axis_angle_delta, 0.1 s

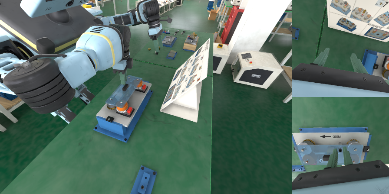R 408 -8 154, 0 0 -100, -23 97 0, 18. L 478 328 197, 31 0 -95, 1 -100 0, 68. Base. Camera 683 -446 533, -25 68 -69, 93 36 2

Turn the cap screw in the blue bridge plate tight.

right position: 0.0 0.0 0.0; rotation: 0.00 0.00 1.00 28.5
left position: 0.0 0.0 0.0
base: 0.0 0.0 0.0
